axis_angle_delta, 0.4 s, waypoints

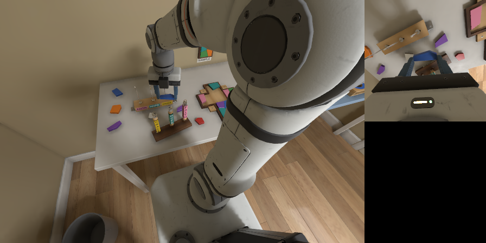R 410 59 109, 0 1 -100, -35 -94 -1, 60. Camera -8 128 527, 54 -18 -82, -31 -95 0

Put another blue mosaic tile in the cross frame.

position: 3.7 -10.6 -1.5; rotation: -0.02 0.00 -1.00 31.6; gripper: 5.2
